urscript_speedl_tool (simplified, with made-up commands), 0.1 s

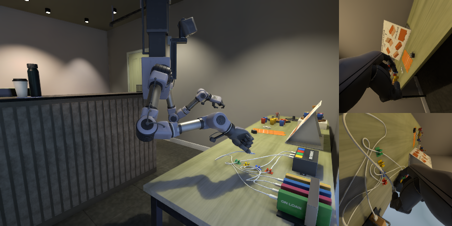R 377 313 754, 58 64 -51, 56 14 81, 4, tips 15 32 108, 22 57 110, 5 45 63, -12 44 56, -28 40 51. L 453 209 1524, 49 73 48, -81 18 55, 15, tips 15 -26 108, 23 -67 109, 5 -44 74, -11 -40 66, -27 -38 60. Base. Camera 1239, 0 16 99, 100 0 0

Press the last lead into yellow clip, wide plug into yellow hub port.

right: speedl(in_tool([0.018, 0.010, -0.006, -0.57, -0.09, -0.79]), a=5)
right: rq_move(255)
right: set_thumb([0.000, 0.000, 0.000])
right: set_index([0.000, 0.000, 0.000])
right: set_middle([0.000, 0.000, 0.000])
right: set_ring([0.000, 0.000, 0.000])
right: set_little([0.000, 0.000, 0.000])
left: speedl(in_tool([0.000, 0.000, 0.000, 0.00, 0.00, 0.00]), a=5)
left: rq_move(216)
left: set_thumb([0.000, 0.000, 0.000])
left: set_index([0.000, 0.000, 0.000])
left: set_middle([0.000, 0.000, 0.000])
left: set_ring([0.000, 0.000, 0.000])
left: set_little([0.000, 0.000, 0.000])
set_base([0.000, 0.000, 0.00])
